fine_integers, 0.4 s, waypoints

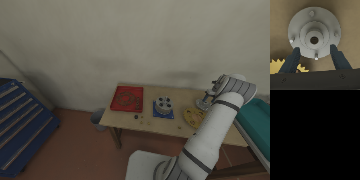R 636 -379 100, 0 0 -100, 2 -100 0, 60. Base. Head 10 42. Camera 6 165 703, 73 13 -67, 18 -98 0
63589,-37918,9993,31391,338,8,5986,0,0,0,1762,7339

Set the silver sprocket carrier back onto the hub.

64668,-37868,7630,31371,324,31,5986,-3,0,0,1738,7323
